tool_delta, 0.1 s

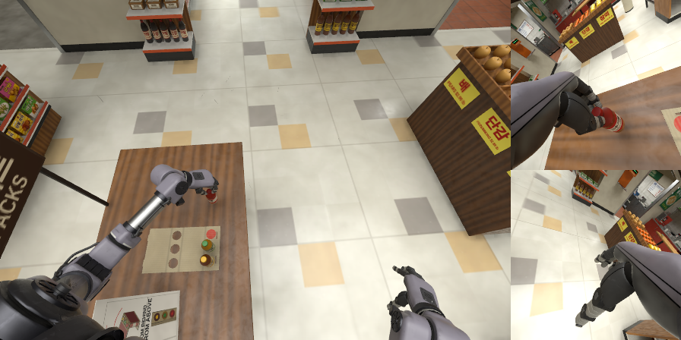R 439 762 -14, 0 100 0, 50 0 87, 96, tips 15 -12 123, 26 105 124, 5 106 125, -16 106 122, -40 102 103. L -192 814 333, -1 100 1, -91 0 -41, 13, tips 15 -32 124, 22 -61 125, 5 -60 125, -12 -42 56, -28 -39 52. Base. Head 30 62. Camera 960, 0 88 47, 100 0 0

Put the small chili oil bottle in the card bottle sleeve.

R500500500500500500500 L545524501501501517487t502485495i499509497m500509496r500499499l500500500
